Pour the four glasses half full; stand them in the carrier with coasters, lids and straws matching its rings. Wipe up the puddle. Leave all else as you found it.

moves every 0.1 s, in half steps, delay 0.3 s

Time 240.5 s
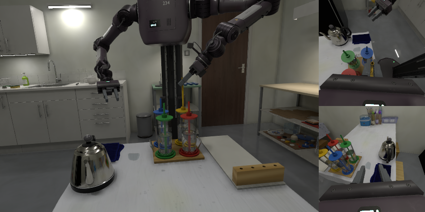C514 R440546474534553422408500460040e399473592 L520534468430571512516500599007e627443491

L502540502
L502522502
L500510502
hold
hold
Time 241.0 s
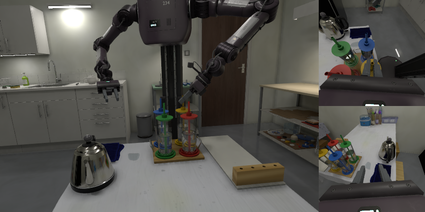C514 R440546474534553422408500460040e399473592 L521552468430571511516500599007e621452485

hold
R493540482513494507520 L500498502500500500514
R485582463523486514500 L504490502
R483594453527484516500 L522458496
R483596455529484516500 L540422493
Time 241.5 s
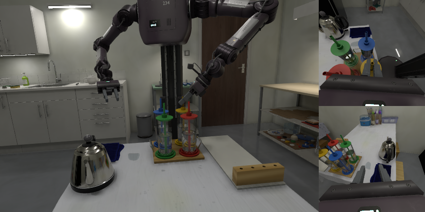C514 R440548474534554423409500459040e399473592 L520553468430571511516500599007e620453485

R485594459527484516500 L548402495
R489590461523486514500 L546400499
R495584462519490513500 L544400499
R499580462515492509500 L538406497
R505576464508496505500 L522442498
